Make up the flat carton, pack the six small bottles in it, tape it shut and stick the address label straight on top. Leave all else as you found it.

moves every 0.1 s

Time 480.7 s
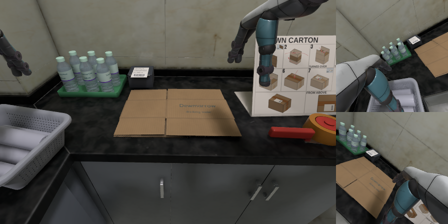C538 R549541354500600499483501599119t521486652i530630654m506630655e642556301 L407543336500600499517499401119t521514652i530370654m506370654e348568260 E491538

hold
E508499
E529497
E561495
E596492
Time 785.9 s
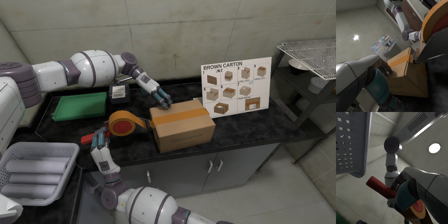C546 R428646360483500598488401498016t520540653i532576654m506577654e544647263 L487643407540591492431536563091t521498653i530387655m505387654e391569345 E520546

hold
hold
Rt498534486
hold
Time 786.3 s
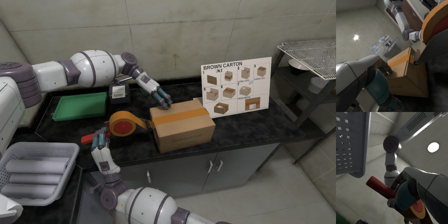C546 R428646360483500599488401498016t520540653i532576654m506577654e544647263 L487643407540591492431535564091t521498653i530387655m505387654e391569345 E520546

R501500501
R503499502
R505499503
R505498503
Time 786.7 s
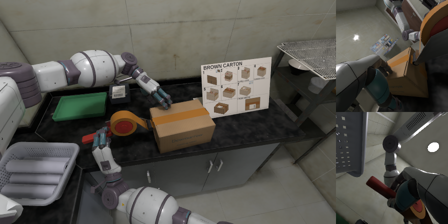C546 R429646360483500599488401498016t520540653i532576654m506577654e545647263 L487643407540591492431535563091t521498653i530387655m505387654e391569345 E520546

R504499502t499534486i498480492 Li501512501
hold
hold
hold
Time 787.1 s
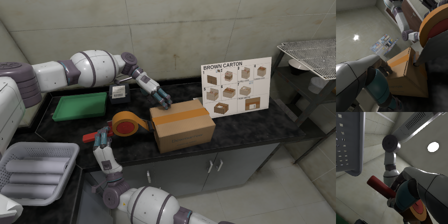C546 R430646361483500599488401498016t521540653i530576654m506576654e546647263 L487643407540591492431535563091t521498653i530387655m505387654e391569345 E520546

hold
R501500501
R502500501
R503500502
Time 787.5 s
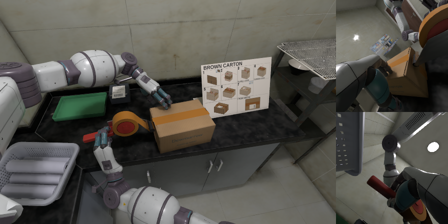C546 R430646361483500599488401498016t521540653i530576654m506576654e546647263 L487643407540591492431535563091t521498653i530387655m505387654e391569345 E520546

R503500502 Li502512500
R503500502
hold
R503500502
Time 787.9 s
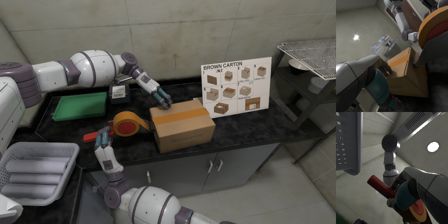C546 R431646361483500599488401498016t521540653i530576654m506576653e547647263 L487643407540591492431535563091t521498653i530387654m505387654e391569346 E520546

Li501512501
hold
hold
R501500501
Rt498534485m500493497
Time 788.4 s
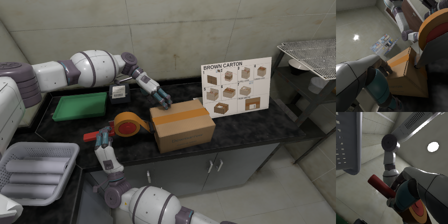C546 R431646361483500599488401498016t522540654i530576654m506575653e547647263 L487643407540591492431535563091t521498653i530387654m505387654e391569345 E520546

hold
hold
R501502501
R501504501 Li501513501
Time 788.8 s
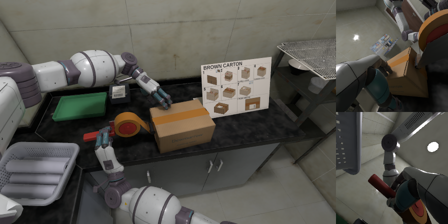C546 R431646361483500599488401498016t522540653i530577654m505575653e547647263 L487643407540591492431535563091t521498653i530387654m505387654e391569345 E520546

R502506502
R502507502
R501508502
R501508501
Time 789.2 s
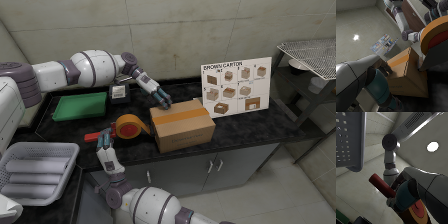C546 R432649361483500599488401498015t523540653i530577654m505575653e546647263 L487643407540591492431535563091t521498653i530387655m505387654e391569345 E520546

R502507501500500500500
R502507501499500503500t496534486
R502506502498500505500
R501503501498500505500
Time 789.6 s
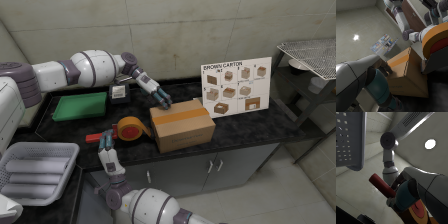C546 R432651361483500599493400499015t523540653i530578654m505575653e545647262 L487643407540591492431535563091t521498653i530387655m505387654e391569345 E520546

R501500501498500505500
R501499501499501505500
R502500501499501505500
R502500501498500505500
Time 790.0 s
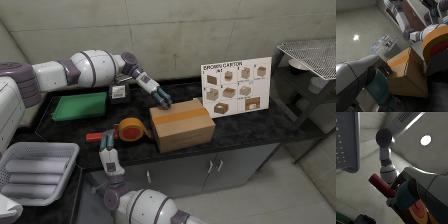C546 R433651361483501599503400502015t523540653i530577654m505575653e542648261 L487643407540591492431535564091t521498653i530387655m505387654e391569345 E520546

R502501501498500504500t495534486i499478491m501494498
R501500501
hold
hold
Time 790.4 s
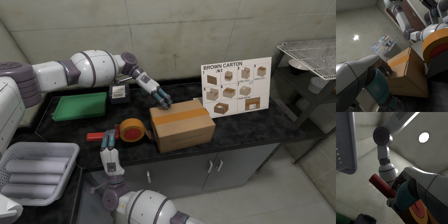C546 R433652362483502599506400503016t522540653i529577654m506575654e542648260 L487643407540591492431535563091t521498653i530387655m505387654e391569345 E520546

R493490499500500501500
R488477498499500503500
R491459499498499507500
R501449501497499509500
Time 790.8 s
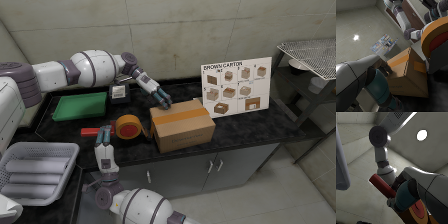C546 R431641361482503598514401506016t522540653i529577654m506575654e540649260 L487643407540591492431536563091t521498653i530387655m505387654e391569345 E520546

R507444502497499512500 Li502512501
R511447502497500514500
R514455502497500516500e502500501
R517461501496500518500e506496509 Li501512501
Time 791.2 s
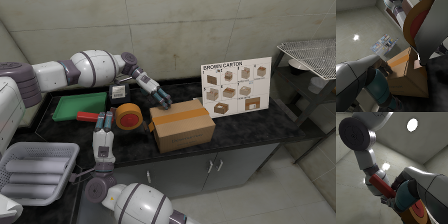C546 R435621361481505598534407512016t521540653i529577654m506575654e541649259 L487643407540591492431536563091t521498653i530387655m505387654e391569346 E520546

R520465501496500519500t495534486e508494513
R520465501496500519500e507492516
R520466501495501518500e506492515
R520465500495501519500e506489519
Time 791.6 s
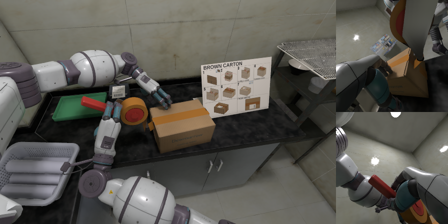C546 R443607361479507597558421518016t520541653i529577654m506576654e545647264 L487643407540591492431536563091t521498653i530387655m505387654e391569345 E520546

R523465499495501519500e510486523
R525466498496501519500e514483527
R528466497496501518500e514485523
R529466497495501519500e512486520
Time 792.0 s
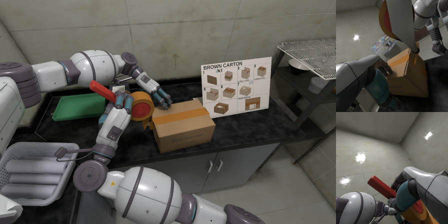C546 R452595360477508597575438522016t519541653i529577653m506577654e550641272 L487643407540591492431536563091t521498653i530387655m505387654e391569345 E520546

R529465496495501519500e510488516
R528465497495501518500t500533487m501490497e509487517 Li501512500
R525470497496501516500e509486518
R521475498496501513500e509485519
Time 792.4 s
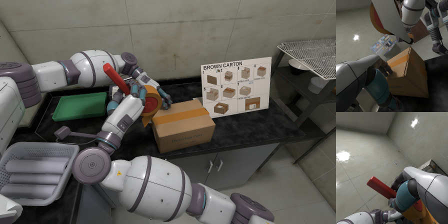C546 R464581358475509597589464526016t517541653i529577653m506578655e554636279 L487643407540591492431536563091t521498653i530387654m505387654e391569345 E520546

R512486499498501508500e505489513
R505494501e501495506
Re500499502
Rt502533487m500489495
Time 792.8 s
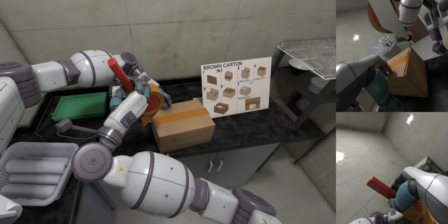C546 R466578358475509597591469526016t517541653i529577653m506578655e555634282 L487643407540591492431536563091t521498653i530387654m505387654e391568345 E520546

Li501512501
R503500502
R509499504499500500500e510495504
R521498508499500501500e521491506
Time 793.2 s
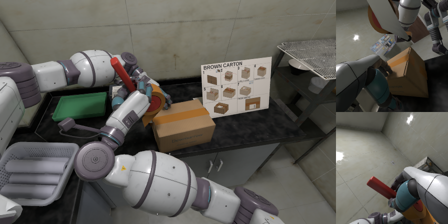C546 R468578358476509597591469526016t518541653i529577653m506578654e556633282 L487643407540591492431535563091t521498653i530387654m505387654e391568345 E520546

R534496513498500502500t503533487e531491503
R545497517498501502500e537495496
R551496518498501503500e539497492
R553497519498501504500e541497490
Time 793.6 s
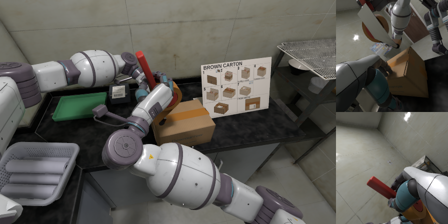C546 R486577365476511596593474526016t518541653i529577653m506577654e570631282 L487643407540591492431535564091t521498653i530387654m505387654e391568345 E520546

R554498520498500505500e540497488
R554500522498500506500t504533487i500479492e539497486
R554502522498501507500e537497484
R554502522498501507500e535496483
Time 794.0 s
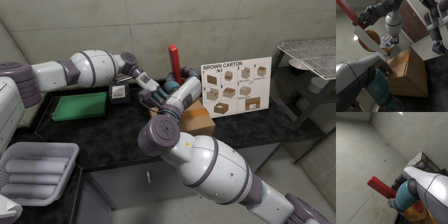C546 R507577373475512596595484527016t518541653i528577653m506577654e585630276 L487643407540591492431535564091t521498653i530387654m505387654e391569345 E520546

R554503522498501507500e535495483
R554504522497500507500e534495483 Li501512501
R554504522498500507500e532494483
R554502522498501508500e530493483
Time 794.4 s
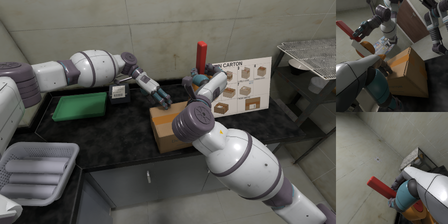C546 R529579382473512596596495527016t518541653i528577653m506577654e599628269 L487643407540591492431535564091t521498653i530387655m505387654e391568345 E520546

R554503522498501508500t505533487i501479492e529492484
R553505521498501508500e527492484
R553509521497500508500e525493483
R551512521497500510500e522495483 Li502512501
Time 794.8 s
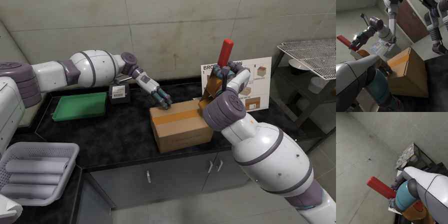C546 R547580390473512595596506527016t518541653i529577653m506577654e610625262 L487643407540591492431535564091t521498653i530387655m505387654e391569345 E520546

R550518521496501511500e518496483
R548525520496501513500e509505481
R547527520496501514500t506533487e496515480
R545529518496501514500e489520482
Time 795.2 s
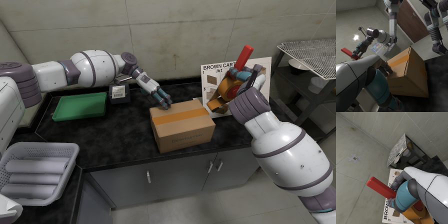C546 R569590399470512595593527526016t518541653i529576653m506578654e614626255 L487643407540591492431536563091t521498653i530387655m505387654e391569345 E520546

R542527517496501512500 Li501512501
R535522514497501510500
R525516511498501507500
R514510506498500505500t507533487
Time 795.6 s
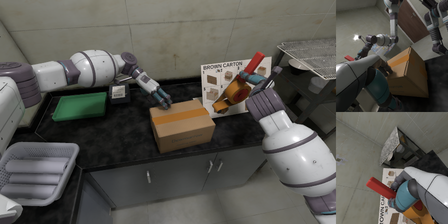C546 R582598404470511595589539524016t518541653i529576653m506578654e613629251 L487643407540591492431536563091t521498653i530387655m505387654e390568345 E520546

hold
hold
Rt508533486
Li501511501
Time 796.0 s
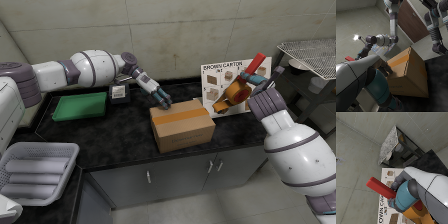C546 R582599404469512594588541524016t518541653i529576653m506578654e613629250 L487643407540591492431536563091t521498653i530387655m505387654e391568345 E520546

R501502502500501501500
R505510503498501506500e491508498
R510521504497500512500e484515495
R515530505495500516500t509533487e486515492
